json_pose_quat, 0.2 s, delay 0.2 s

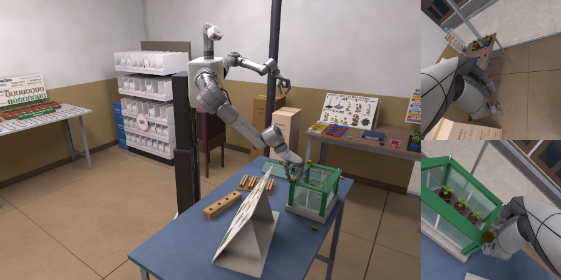R 561 -498 186, 0 0 -100, 96 -29 0, 11, tips 15 31 134, 17 70 136, 7 47 80, -11 43 71. L 522 456 385, 0 0 -100, -98 -19 0, 18, tips 16 -34 134, 26 -68 135, 7 -68 135, -11 -44 71. Base. Camera 441 -1721 851, -21 91 -37, 98 21 -2
{"right": {"position": [0.561, -0.498, 0.186], "rotation": [0.000, -0.802, -0.598, -0.002], "gripper": 0.011, "thumb": [0.015, 0.031, 0.134], "index": [0.017, 0.070, 0.136], "middle": [0.007, 0.047, 0.080], "ring": [-0.011, 0.043, 0.071]}, "left": {"position": [0.522, 0.456, 0.385], "rotation": [0.000, 0.773, -0.635, 0.001], "gripper": 0.018, "thumb": [0.016, -0.034, 0.134], "index": [0.026, -0.068, 0.135], "middle": [0.007, -0.068, 0.135], "ring": [-0.011, -0.044, 0.071]}, "base": [0.000, 0.000, 0.000]}

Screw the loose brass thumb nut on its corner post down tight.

{"right": {"position": [0.561, -0.497, 0.185], "rotation": [0.001, -0.845, -0.535, -0.002], "gripper": 0.000, "thumb": [0.016, 0.046, 0.130], "index": [0.018, 0.054, 0.131], "middle": [0.007, 0.047, 0.077], "ring": [-0.011, 0.043, 0.068]}, "left": {"ring": [-0.011, -0.044, 0.072]}}
